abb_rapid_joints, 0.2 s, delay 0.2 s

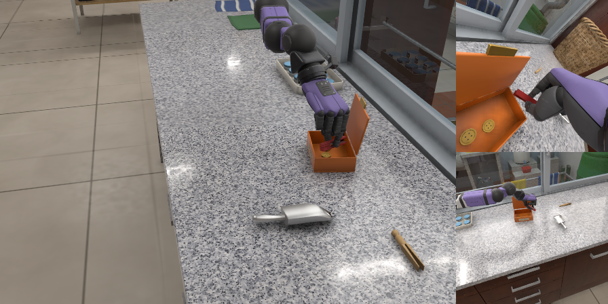R joints 11 4 96 -29 -54 2, 516 4 1005, 14 -2 -99, 95 28 13, 0, tips 15 40 121, 17 61 122, 7 32 71, -8 28 65, -17 31 57. Torso joints 502. Base. Camera 1412 -404 1564, -84 16 -52, 20 98 -2
MoveAbsJ [11.5,4.0,95.7,-29.3,-54.1,2.0], vmax, fine, tool0;
g_MoveTo 0.0;
Set_thumb [14.7,39.7,121.0];
Set_index [17.0,60.6,122.0];
Set_middle [6.7,32.3,70.6];
Set_ring [-7.9,28.1,64.9];
Set_little [-17.1,31.1,57.1];
Set_torso [501.6];
Set_base [0.0,0.0,0.0];

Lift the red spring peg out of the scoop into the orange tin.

MoveAbsJ [10.7,0.2,99.3,-31.2,-53.7,1.5], vmax, fine, tool0;
Set_thumb [18.7,53.7,115.0];
Set_index [18.0,47.6,118.0];
Set_middle [6.6,32.3,70.4];
Set_ring [-7.9,29.1,62.9];
Set_little [-16.6,31.1,57.6];
Set_base [-0.2,0.0,0.0];
